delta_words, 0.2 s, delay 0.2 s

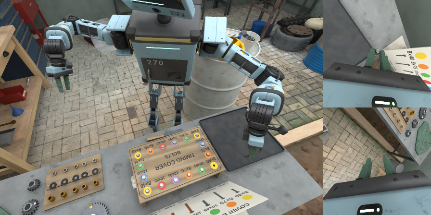R -523 571 615, -5 90 -42, -28 -42 -86, 33. L 373 663 291, 11 94 -32, -45 -24 -86, 15. Base. Camera 838, -2 77 64, 100 2 0

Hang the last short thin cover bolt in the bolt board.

L left 72 up 11 near 14 tipnear 4 cw 10 tipright 13 close 15
